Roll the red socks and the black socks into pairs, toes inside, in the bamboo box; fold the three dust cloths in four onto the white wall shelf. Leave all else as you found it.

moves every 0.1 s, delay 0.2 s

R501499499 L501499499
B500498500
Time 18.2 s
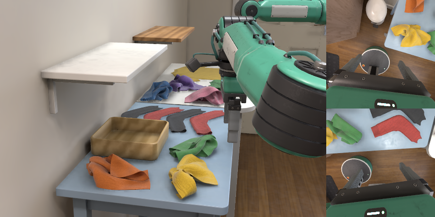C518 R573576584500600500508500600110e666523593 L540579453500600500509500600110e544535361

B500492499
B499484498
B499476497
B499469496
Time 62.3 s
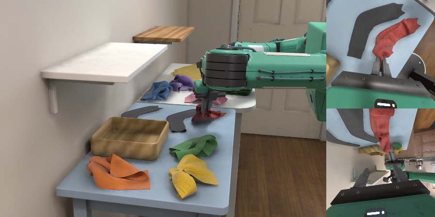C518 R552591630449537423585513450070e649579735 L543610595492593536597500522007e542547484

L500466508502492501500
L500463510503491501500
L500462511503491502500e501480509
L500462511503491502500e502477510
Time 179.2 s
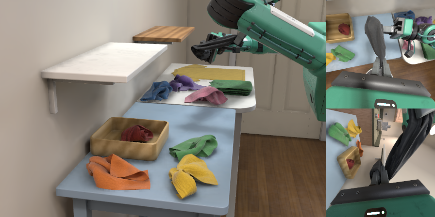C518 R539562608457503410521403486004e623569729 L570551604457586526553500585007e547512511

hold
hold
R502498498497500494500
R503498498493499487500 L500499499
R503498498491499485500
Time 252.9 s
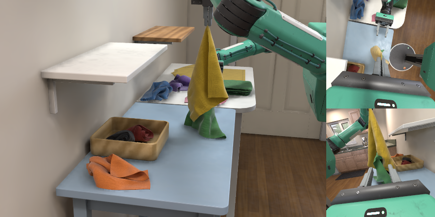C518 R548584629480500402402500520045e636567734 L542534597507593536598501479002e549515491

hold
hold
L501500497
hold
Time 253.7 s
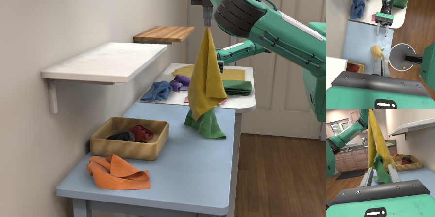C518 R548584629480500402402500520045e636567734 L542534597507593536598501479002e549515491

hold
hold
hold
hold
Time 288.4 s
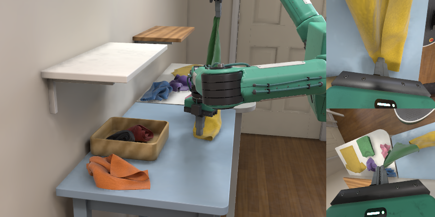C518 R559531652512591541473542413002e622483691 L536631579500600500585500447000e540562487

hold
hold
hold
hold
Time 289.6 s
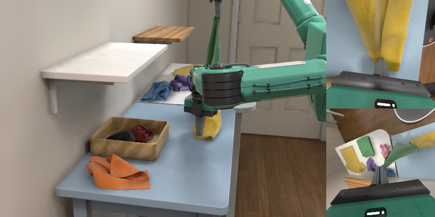C518 R559531652512591541473542413002e622483691 L536631579500600500585500447000e540562487

hold
hold
hold
hold
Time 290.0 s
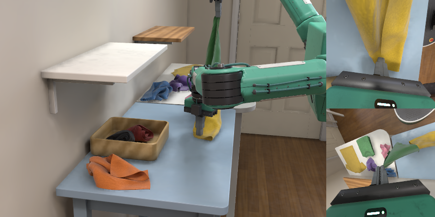C518 R559531652512591541473542413002e622483691 L536631579500600500585500447000e540562487

hold
R501497502
R501495503
R502493504
R502493504
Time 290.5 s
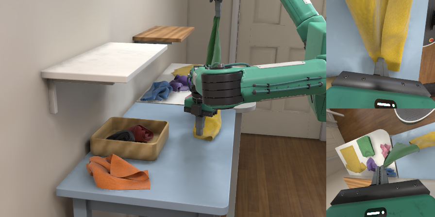C518 R559530652512591541473542413002e622483691 L536631579500600500585500447000e540562487

R502493504
R502494504
R502494505
R502494504
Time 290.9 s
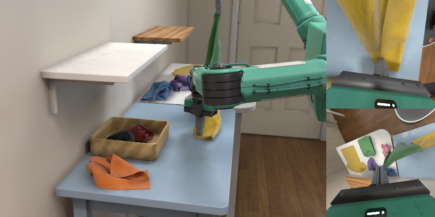C518 R559527654512591540473542413002e624483692 L536631579500600500585500447000e540562487

R501495503
hold
hold
hold
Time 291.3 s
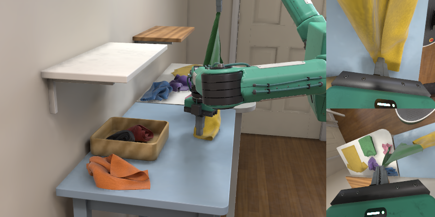C518 R560526655512591540473542413003e625483693 L536631579500600500585500447000e540562487

hold
hold
hold
hold
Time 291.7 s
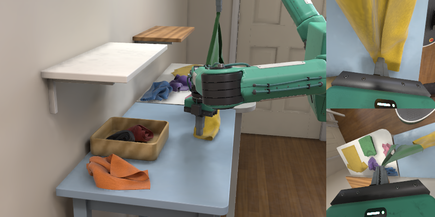C518 R560526655512591540473542413003e625483693 L536631579500600500585500447000e540562487

hold
hold
hold
hold
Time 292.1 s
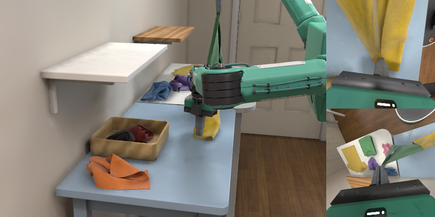C518 R560526655512591540473542413003e625483693 L536631579500600500585500447000e540562487

hold
hold
hold
hold
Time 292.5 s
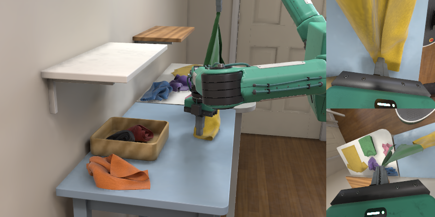C518 R560526655512591540473542413003e625483693 L536631579500600500585500447000e540562487

hold
hold
hold
hold
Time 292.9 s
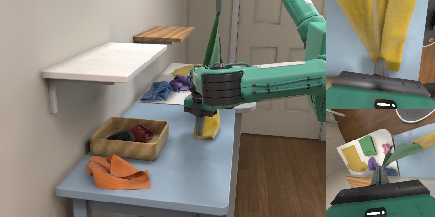C518 R560526655512591540473542413003e625483693 L536631579500600500585500447000e540562487

hold
hold
hold
hold
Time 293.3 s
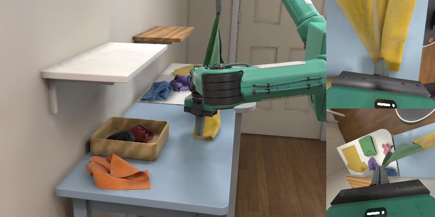C518 R560526655512591540473542413003e625483693 L536631579500600500585500447000e540562487

hold
hold
hold
hold
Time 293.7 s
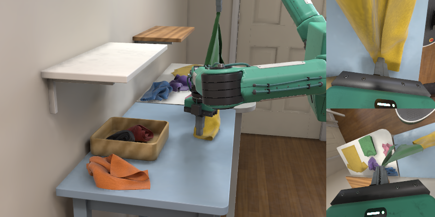C518 R560526655512591540473542413003e625483693 L536631579500600500585500447000e540562487

hold
hold
hold
hold
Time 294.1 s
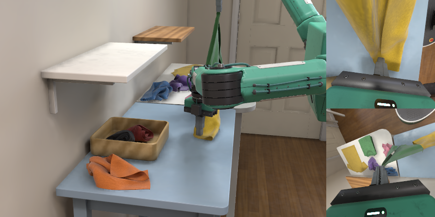C518 R560526655512591540473542413003e625483693 L536631579500600500585500447000e540562487

hold
hold
hold
hold
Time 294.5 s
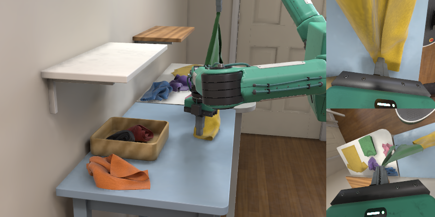C518 R560526655512591540473542413003e625483693 L536631579500600500585500447000e540562487

hold
hold
hold
hold
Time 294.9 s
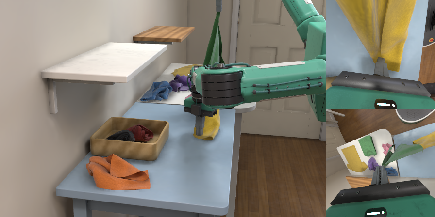C518 R560526655512591540473542413003e625483693 L536631579500600500585500447000e540562487

hold
hold
R501509487498499500500 L500506497
R500520475496499501500e491500493 L500505495
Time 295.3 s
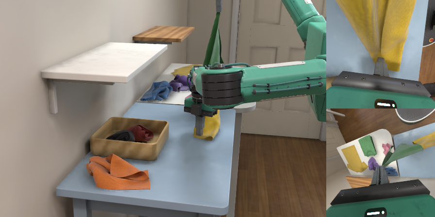C518 R560526655512591540473542413002e625483693 L536631579500600500585500447000e540562487

R499526471496498501500 L499505493
R499527473496498501500 L499505491
R499528476495499501500 L499505489
R499530479495499502500 L500505488
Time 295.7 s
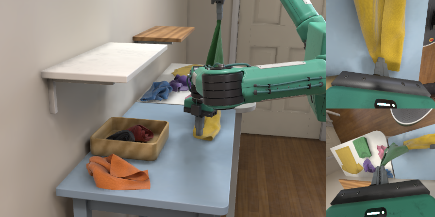C518 R559536645510593536475537411002e621483690 L536631577500600501585501447000e541562485

R500532482495499502500 L499505487
R500533485495499501500 L499505486
R499534489495499501500e490510504 L499505485
R499535493495499502500 L499505484
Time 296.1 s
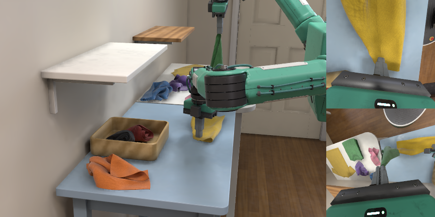C518 R559550637508595529476530408002e616487691 L535631573500600501585501447000e542562481

R500537497496499502500 L499505483
R499540500496499501500 L499505483
R498544503495499501500 L498505481
R498547505495499501500e490521514 L498505480e507498485
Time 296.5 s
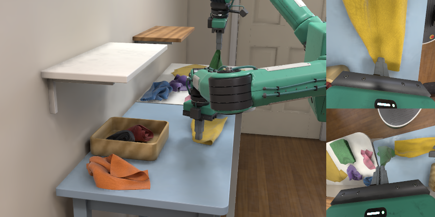C518 R558566636505597523477524406002e612493694 L535631567500600501585501447000e544562476

R498549508495499501500e490522514 L498505479
R497550508495499501500e490524514 L499505477
R496550510495499502500 L499505476
R496549510496499502500 L498505475
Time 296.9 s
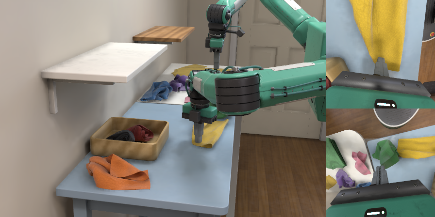C518 R557590639504599515478515404002e608502700 L533631558500600501585501447000e548560469

R496545510496499501500 L498505474
R496541511496499501500e493532516 L498505473
R495538513e494536518 L498505471
R494536515499500501500e495531513 L498505470
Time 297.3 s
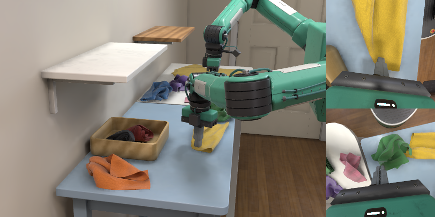C518 R555607643502599510479510403002e604514707 L532631550500600501585501447000e553560460

R492533515e495527509 L498505469
R492530515e497530511 L498505470
R493528514e497529510 L499505479
R495526512e497522506
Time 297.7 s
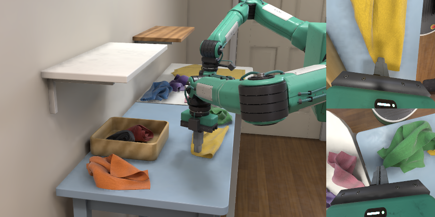C518 R552621650502600509480509403002e603527712 L531631539499600501585501447000e559560451

R497522508e496513501
R499519505
R500511501
hold
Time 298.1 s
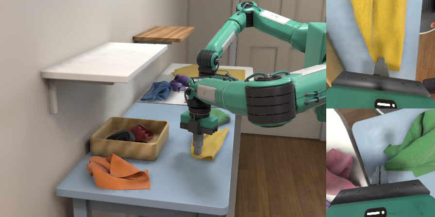C518 R550631654502600509480509402002e602534713 L531631537499600501585501447000e560560450

hold
hold
L500505494
L499505489
L498505486
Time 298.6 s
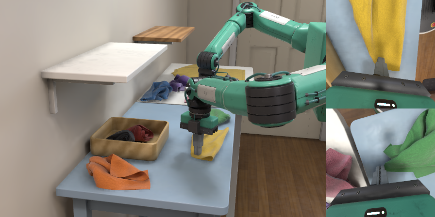C518 R550631654501600508480508402002e602534714 L531631536499600501585501447000e561560450

L498505486
L498505487
L498505487
L498505486
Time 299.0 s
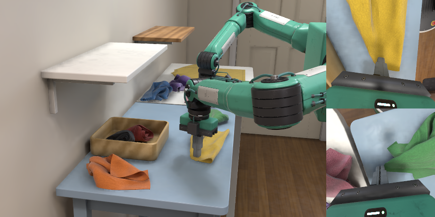C518 R550631654501600508480508402002e602534714 L530631531499600501585501447000e564560446

L499505486
L499505487
L498505487
L498505486
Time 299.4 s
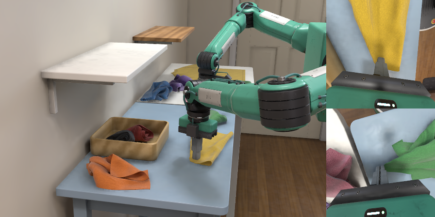C518 R550631654501600508480508402002e602534714 L529631527499600501585501447000e567560443

L498505486
L498505486
L498505486
L498505486
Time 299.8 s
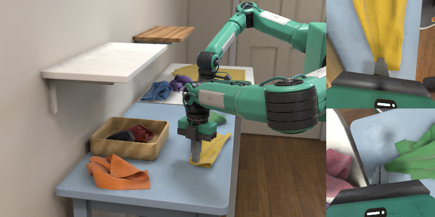C518 R550631654501600508480508402002e602534714 L528631523500600501585501447000e569560441

L498505486
L499505489
L500505494
hold
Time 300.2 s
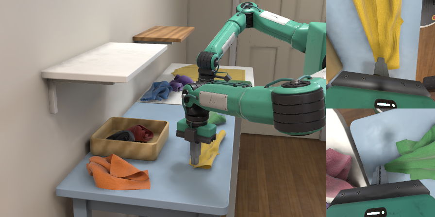C518 R550631654501600508480508402002e602534714 L527631519499600501585501447000e572560439

hold
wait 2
R499499492 L499505490e503497497
R498495483 L497505482
R497492476 L496505478
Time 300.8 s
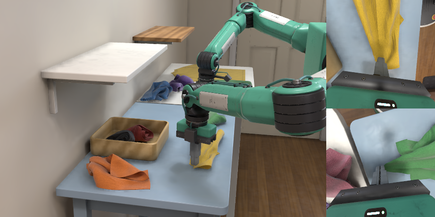C518 R550631651501600508480508402002e601534713 L527631517500600501585501447000e573559438

R496490475 L497505477
R496492474 L497505478
R496495474 L497505478
R495497472 L497505479
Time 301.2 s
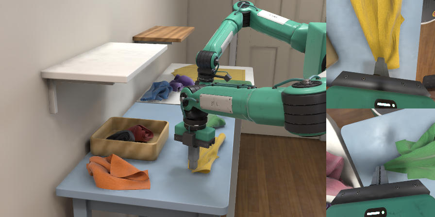C518 R548628641502600509480509403002e595532707 L525631509500600501585501447000e577559434

R495497472e482497479 L497505479
R496497471e482497478 L497505479
R495498470e482499477 L498504479
R495499469 L498504480
